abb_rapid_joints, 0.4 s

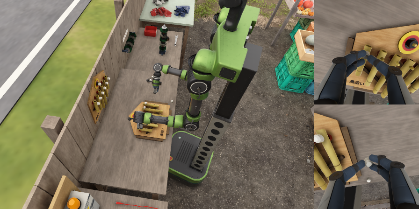R joints -8 1 93 37 -96 90, 453 -106 899, 0 -5 -100, 21 -98 5, 7, tips 0 -11 143, 12 14 145, -12 13 145. L joints 18 -10 100 39 -82 100, 418 257 880, 0 0 -100, 51 -86 0, 3, tips 0 10 145, 12 -9 146, -12 -11 146. Torso joints 773. Base. Camera -8 969 2225, 23 -57 -79, -90 -43 4
T_ROB_R: MoveAbsJ [-8.3,1.1,92.8,37.4,-95.7,89.7], vmax, fine, tool0;
T_ROB_R: g_MoveTo 7.3;
T_ROB_R: Set_thumb [0.0,-10.9,142.7];
T_ROB_R: Set_index [11.5,14.0,145.3];
T_ROB_R: Set_middle [-11.5,12.9,144.8];
T_ROB_L: MoveAbsJ [17.8,-9.8,100.3,39.1,-82.4,100.2], vmax, fine, tool0;
T_ROB_L: g_MoveTo 3.1;
T_ROB_L: Set_thumb [0.0,10.2,145.0];
T_ROB_L: Set_index [11.5,-9.2,146.4];
T_ROB_L: Set_middle [-11.5,-10.8,146.0];
Set_torso [772.9];
Set_base [0.0,0.0,0.0];

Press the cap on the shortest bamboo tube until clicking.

T_ROB_R: MoveAbsJ [-27.8,9.3,83.0,36.1,-84.4,101.5], vmax, fine, tool0;
T_ROB_R: g_MoveTo 0.0;
T_ROB_R: Set_thumb [0.0,4.9,135.4];
T_ROB_R: Set_index [11.5,-1.7,138.4];
T_ROB_R: Set_middle [-11.5,-0.9,138.8];
T_ROB_L: MoveAbsJ [20.8,-11.3,106.3,40.1,-95.9,90.8], vmax, fine, tool0;
T_ROB_L: g_MoveTo 30.8;
T_ROB_L: Set_thumb [0.0,24.1,145.5];
T_ROB_L: Set_index [11.5,-23.2,146.4];
T_ROB_L: Set_middle [-11.5,-23.3,146.6];
Set_base [-0.1,0.1,0.0];
